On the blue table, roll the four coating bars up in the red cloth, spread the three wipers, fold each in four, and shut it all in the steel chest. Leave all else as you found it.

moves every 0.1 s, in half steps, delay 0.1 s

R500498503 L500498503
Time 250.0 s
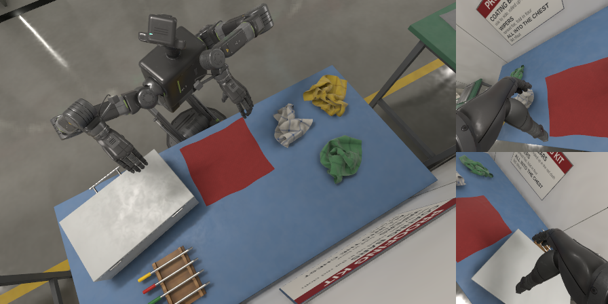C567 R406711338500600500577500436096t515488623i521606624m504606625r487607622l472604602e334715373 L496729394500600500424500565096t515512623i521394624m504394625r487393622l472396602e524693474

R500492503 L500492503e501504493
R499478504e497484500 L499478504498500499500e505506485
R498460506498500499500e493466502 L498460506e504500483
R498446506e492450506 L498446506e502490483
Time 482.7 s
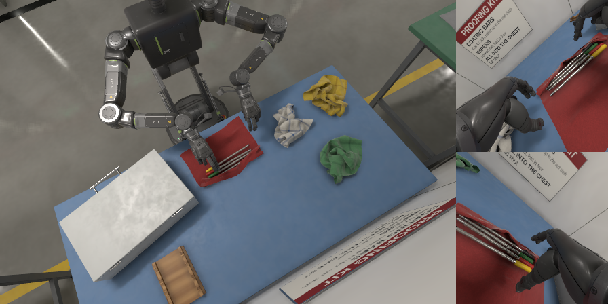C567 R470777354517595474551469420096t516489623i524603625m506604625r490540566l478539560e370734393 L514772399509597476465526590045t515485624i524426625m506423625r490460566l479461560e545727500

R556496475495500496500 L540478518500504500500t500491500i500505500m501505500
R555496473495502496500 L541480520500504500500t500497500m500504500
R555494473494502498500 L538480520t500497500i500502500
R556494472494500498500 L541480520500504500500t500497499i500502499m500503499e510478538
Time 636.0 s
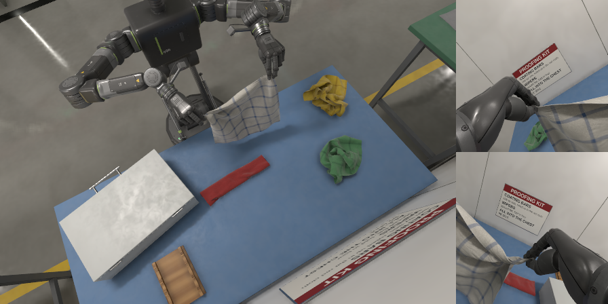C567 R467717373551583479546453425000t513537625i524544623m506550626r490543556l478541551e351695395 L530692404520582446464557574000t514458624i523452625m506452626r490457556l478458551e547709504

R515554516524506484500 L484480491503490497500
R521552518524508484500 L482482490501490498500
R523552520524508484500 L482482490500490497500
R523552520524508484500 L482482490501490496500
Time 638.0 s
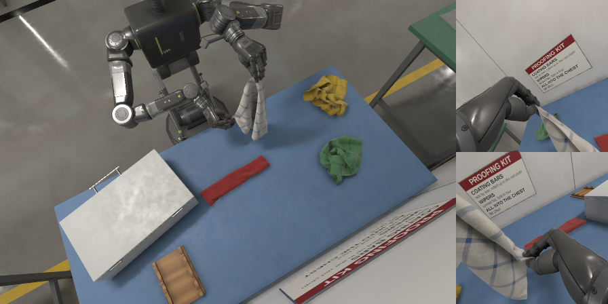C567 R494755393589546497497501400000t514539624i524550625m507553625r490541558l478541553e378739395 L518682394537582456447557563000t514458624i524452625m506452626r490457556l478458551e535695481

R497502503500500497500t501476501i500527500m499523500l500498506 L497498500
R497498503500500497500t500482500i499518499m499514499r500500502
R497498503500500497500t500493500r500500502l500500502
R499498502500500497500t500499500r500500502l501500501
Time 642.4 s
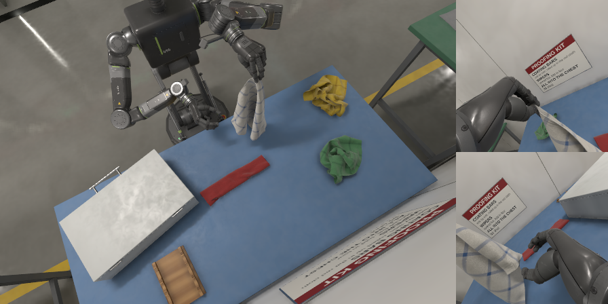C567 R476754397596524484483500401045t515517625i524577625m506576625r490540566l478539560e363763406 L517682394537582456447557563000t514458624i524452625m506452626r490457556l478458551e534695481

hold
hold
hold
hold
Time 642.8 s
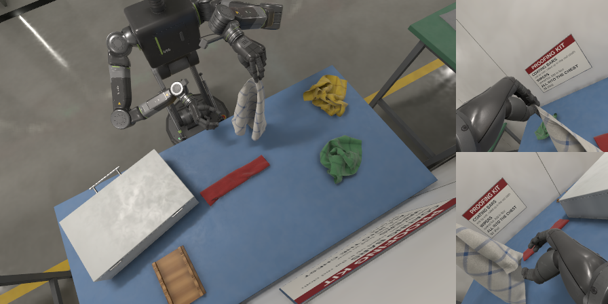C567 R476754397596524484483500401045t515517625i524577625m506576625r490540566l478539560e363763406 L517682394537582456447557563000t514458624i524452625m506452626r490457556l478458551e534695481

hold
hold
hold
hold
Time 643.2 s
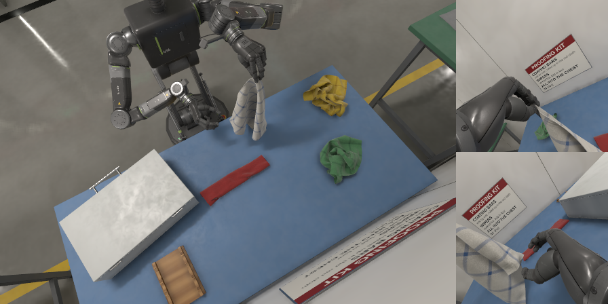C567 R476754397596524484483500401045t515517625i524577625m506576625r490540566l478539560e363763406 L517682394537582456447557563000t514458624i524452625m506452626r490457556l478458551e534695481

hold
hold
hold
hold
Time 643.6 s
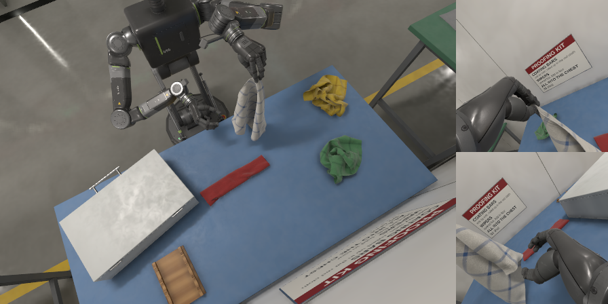C567 R476754397596524484483500401045t515517625i524577625m506576625r490540566l478539560e363763406 L517682394537582456447557563000t514458624i524452625m506452626r490457556l478458551e534695481

hold
hold
hold
hold
hold
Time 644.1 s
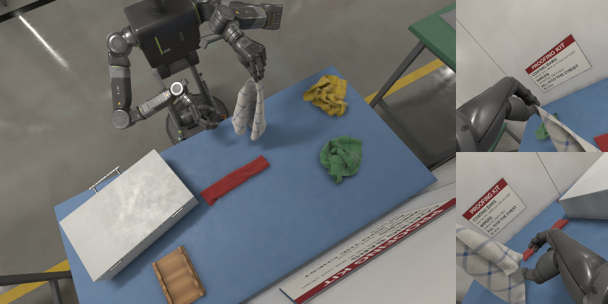C567 R476754397596524484483500401045t515517625i524577625m506576625r490540566l478539560e363763406 L517682394537582456447557563000t514458624i524452625m506452626r490457556l478458551e534695481

hold
hold
hold
hold
R496496505500506500500t500502500i500498500m500498500 L499496502498490499500
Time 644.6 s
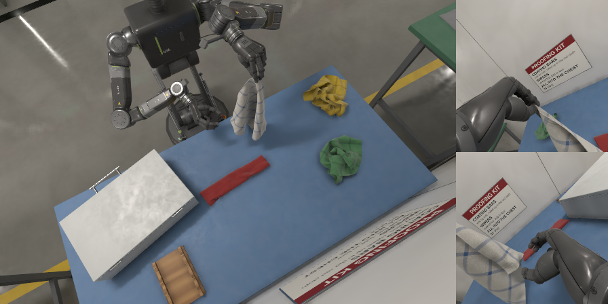C567 R476754397596524484483500401045t515517625i524577625m506576625r490540566l478539560e363763406 L517682394537582456447557563000t514458624i524452625m506452626r490457556l478458551e534695481

R493494505500512497500t500504500i500499500m500499500 L497494500498478496500
R493492505500514497500t500509499i500496500m500496500r500500499l501501498 L494492498497472495500
R493492505498514499500t500502500i500499500m500499500r499500500l501500500 L494492498497472495500
R495492506498514499500t500498500r500500501 L496494499497474495500i495515493
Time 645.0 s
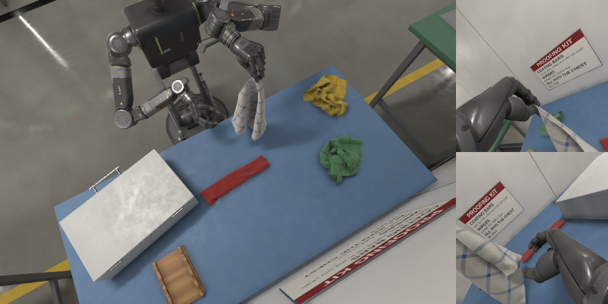C567 R475753397594523476476500403036t515523624i524574625m506574625r490540565l479539559e366765408 L517682394545581461440559554000t514458624i524452625m506452625r490457556l478458551e530692476

R496494507498514499500l500500501 L496494499497474495500
R495494506501514498500 L496494499497472495500
R495492506500514497500 L497494497497472495500e467478474
R495492506498514499500 L495494496497474495500e468462485
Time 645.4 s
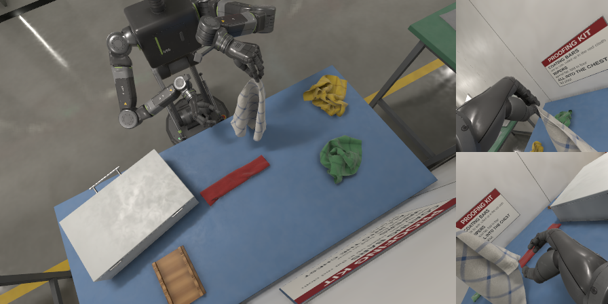C567 R474752398592522467466501406040t515520624i524575625m506574625r490540566l479539560e371768410 L517681393554578469433563540000t515458624i524452625m506453625r490457556l478458551e524689470

R495492506498514499500e525514514 L495494496497474495500e464438498
R498492506498514499500e527520521 L496494499497472495500e456426505
R500492506498514499500t500502500i500498500m500498500e529522525 L497492500497472495500e452428504
R506494505498514499500t500505500i500499500r500500499l500500499e535522527 L498494499498474496500e446438498
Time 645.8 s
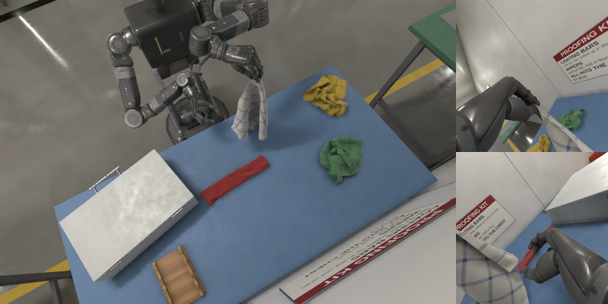C567 R473751398588521458457500410040t515520624i524574625m506574625r490540566l479539560e377772414 L517680393562575478429566525000t515458624i524451625m506453625r490457556l478458551e515675470

R509494505498516499500t500501500i500499500e539520528 L500494497500474497500e441448494
R515498505498516499500t500504499i500498500m500498500e543520529 L498496496500474497500e437458488
R516496506498516499500t500499500i500499500m500500501e545516528 L497496497500474497500e435466483
R516496506500516497500m500501500r500500501l500500501 L497496497500474497500e435476481
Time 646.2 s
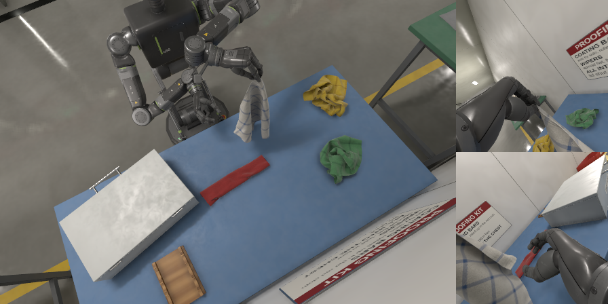C567 R475750399583520448447500415033t515524624i524572625m506572625r490540565l479539559e385775420 L518680392567573490427568511000t515458624i524451625m506453625r490457556l478458551e503666468

R516494506500516497500m500501500 L497494497500472497500e433484479
R519496506498516499500 L497496497498472496500e433492474
R517496504498518499500t500499500e544488507 L497496497501474496500e435502471
R517496504498516499500e543486505 L498496496501474496500e437510469
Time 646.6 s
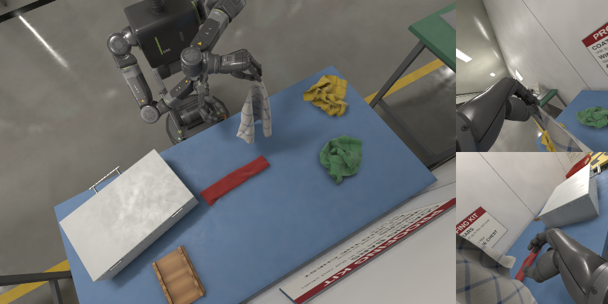C567 R478750399577519439438500422035t515522624i524572625m506573625r490540566l478539560e394775423 L517679392569572504428570497000t515458624i524451625m506454625r490457556l478458551e490664463

R519496506498516499500e542488510 L498496496500474497500e435520465
R518496507498516499500e542488510 L498496496498474496500e435532462
R516496506498516499500e539486507 L498498499500474497500e439542461
R510494504e524488502 L497496500500484497500
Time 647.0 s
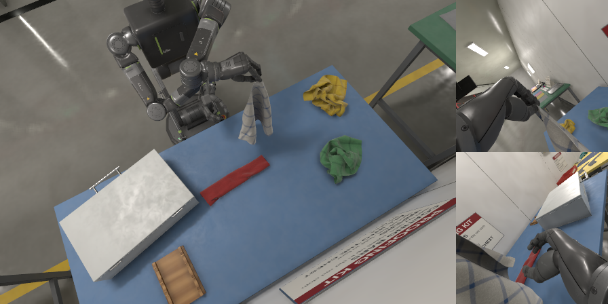C567 R482749399569517430429500429036t515521624i524572625m506573625r490540566l478539560e402772424 L518679391569570517432571484000t515458624i524451625m506454625r490457556l478458551e476670456

hold
hold
R499498504500500500500
hold
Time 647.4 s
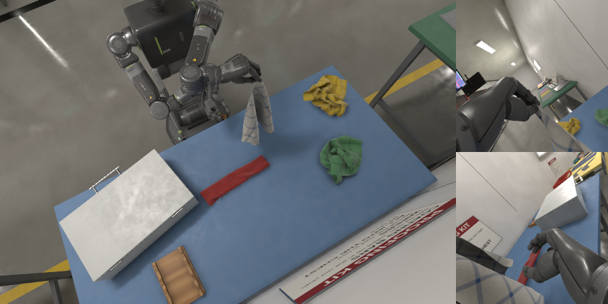C567 R483749399568517428427500431036t515521624i524572625m506573625r490540566l478539560e404771424 L517679391569570520433572481000t515458624i524451625m506454625r490457556l478458551e475672455

hold
hold
L502500501
R499498502
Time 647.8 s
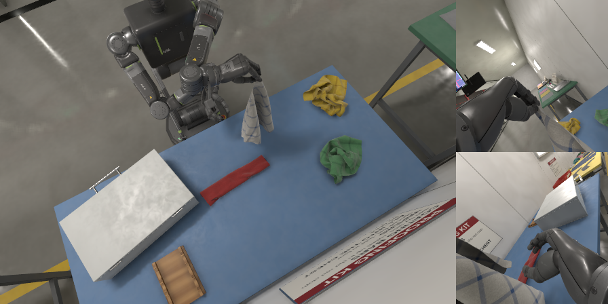C567 R483749400567517428427500432036t515521624i524572625m506573625r490540566l478539560e404771424 L517679391569570520433572481000t515458624i524451625m506454625r490457556l478458551e475672455

hold
hold
hold
hold
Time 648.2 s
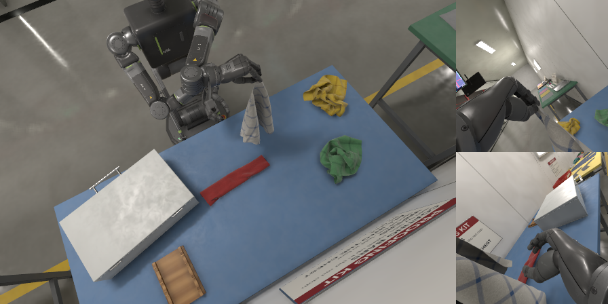C567 R483749400567517428427500432036t515521624i524572625m506573625r490540566l478539560e404771424 L518679391569570520433572481000t515458624i524451625m506454625r490457556l478458551e475672455

hold
hold
hold
hold
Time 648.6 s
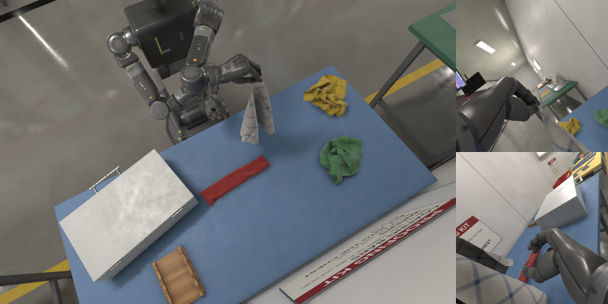C567 R483749400567517428427500432036t515521624i524572625m506573625r490540566l478539560e404771424 L518679391569570520433572481000t515458624i524451625m506454625r490457556l478458551e475672455

hold
hold
hold
hold
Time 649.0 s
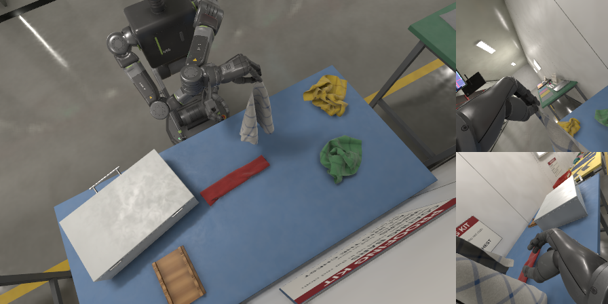C567 R483749400567517428427500432036t515521624i524572625m506573625r490540566l478539560e404771424 L518679391569570520433572481000t515458624i524451625m506454625r490457556l478458551e475672455

hold
hold
hold
hold
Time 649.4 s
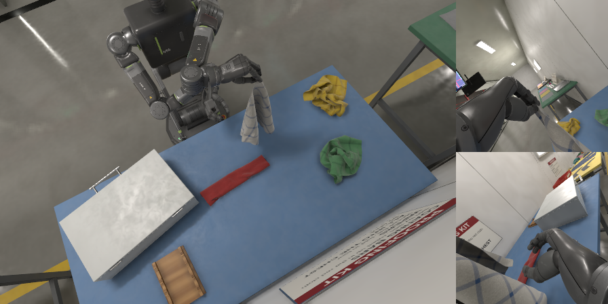C567 R483749399567517428427500432036t515521624i524572625m506573625r490540566l478539560e404771424 L518679391569570520433572481000t515458624i524451625m506454625r490457556l478458551e475672455

hold
hold
hold
hold
hold
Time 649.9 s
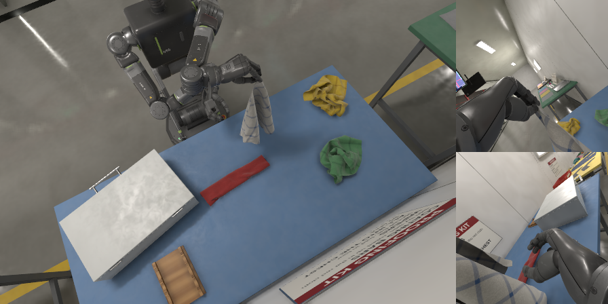C567 R483749400567517428427500432036t515521624i524572625m506573625r490540566l478539560e404771424 L518679391569570520433572481000t515458624i524451625m506454625r490457556l478458551e475672455

hold
hold
hold
hold
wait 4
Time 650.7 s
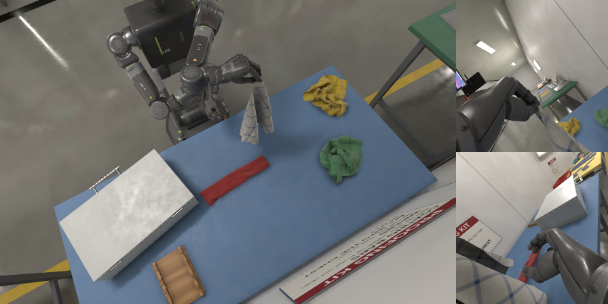C567 R483749400567517428427500432036t515521624i524572625m506573625r490540566l478539560e404771424 L518679391569570520433572481000t515458624i524451625m506454625r490457556l478458551e475672455

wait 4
R511500481498494499500t500501500
R523504461498488496500t500505499i500498500m500497499r500500499l500500499e484504494
R528506450497486495500t500501500i500499500m500499500e480510499
R528506453495486496500t500503500i500499500m500498500
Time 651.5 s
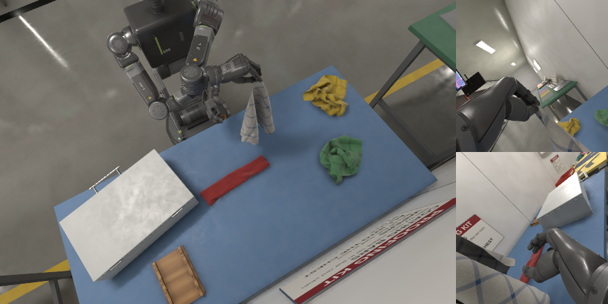C567 R486750394571515432431501428032t515524624i524571625m506571625r490540566l478539560e401772424 L518679391569570520433572481000t515458624i524451625m506454625r490457556l478458551e475672455

R528506455494486495500t500498500m500501500l501500500
R527504460494486495500r500500501
R527502465497490497500t500498500
R525502471498496499500
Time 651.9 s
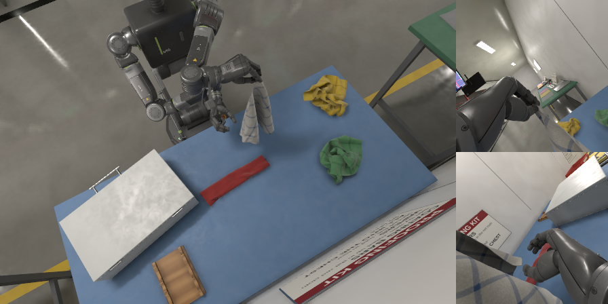C567 R492751385578511438438500422034t515523624i524571625m506572625r490540566l479539559e399771421 L518679391569570520433572481000t515458624i524451625m506454625r490457556l478458551e475672455

R527502478
R526502483e518486494
R526500483500500497500e518484494
R524502481e518478489
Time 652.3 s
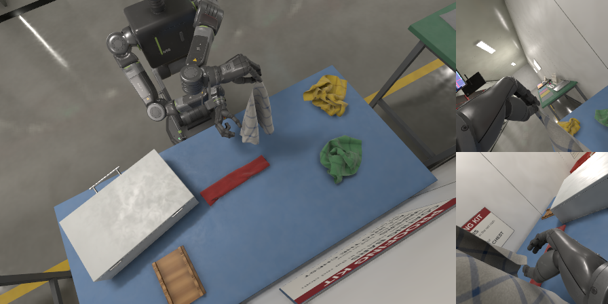C567 R498752380579510439439500421034t515522624i524571625m506572625r490540566l479539559e403769421 L518679391569570520433572481000t515458624i524451625m506454625r490457556l478458551e475672455

R524500481e517470483
R524500484e517468480
R515498489e512478486
Re502490494
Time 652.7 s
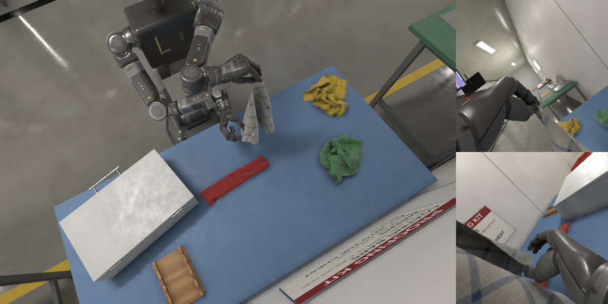C567 R503752376579509439438500421034t515522624i524571625m506572625r490540566l479539559e406763418 L518679391569570520433572481000t515458624i524451625m506454625r490457556l478458551e475672455

L497496503
hold
hold
hold
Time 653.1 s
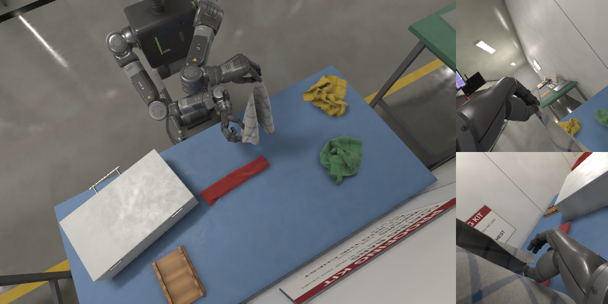C567 R503753376579509439438500421034t515522624i524571625m506572625r490540566l479539559e406763418 L517679391569570520433572481000t515458624i524451625m506454625r490457556l478458551e475672455

R500498503
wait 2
Rt500501500i500499500m500499500
Rt500504500i500496500m500496500
Re499492492
Rt500504500i500496500m500496500
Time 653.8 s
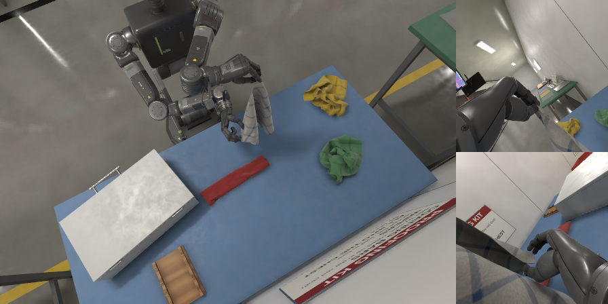C567 R503753376579509439439501421028t515525624i524568625m506569625r490540566l479539559e406762417 L517679391569570520433572481000t515458624i524451625m506454625r490457556l478458551e475672455

Rt500503500i500496500m500496500
Rt500503500i500496500m500496500
Rt500503500i500496500m500496500
Rt500503500i500496500m500496500
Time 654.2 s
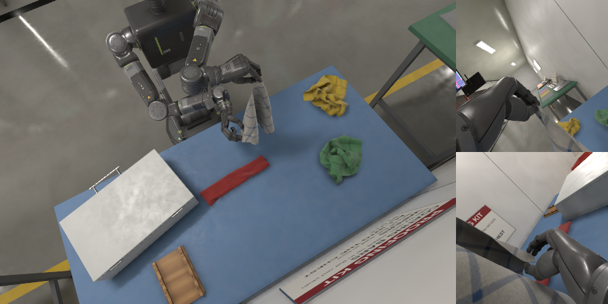C567 R503753376579509439439500421020t515529624i524563625m506564625r490540566l479539559e406762417 L517679391569570520433572481000t515458624i524451625m506454625r490457556l478458551e475672455

Rt500504500i500496500m500496500
Ri500496500m500496500
R500498503498500499500t500504500i500495500m500496500
Rt500504500i500495500m500496500
